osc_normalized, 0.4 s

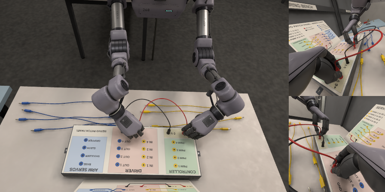R 685 -88 78, -21 22 -95, 71 71 1, 3, tips 15 36 124, 21 56 126, 5 52 124, -11 48 121, -29 50 109. L 682 120 77, -8 -40 -91, -69 68 -24, 4, tips 16 -36 124, 21 -56 125, 5 -54 125, -11 -50 121, -29 -51 110. Base. Camera 1091 -90 839, -61 3 -79, -1 100 4

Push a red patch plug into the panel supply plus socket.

[-0.013, -0.007, -0.041, -0.024, -0.022, 0.000, 1.00, 0.000, 0.000, 0.000, 0.000, 0.000, 0.000, 0.000, 0.000, 0.000, 0.000, 0.000, 0.000, 0.000, 0.000, 0.000, -0.017, 0.007, -0.046, 0.000, 0.000, 0.000, 1.00, 0.005, -0.032, -0.022, 0.000, 0.011, -0.004, 0.000, 0.006, -0.003, 0.000, 0.000, 0.000, 0.000, 0.000, 0.000, 0.000, 0.000, 0.000]
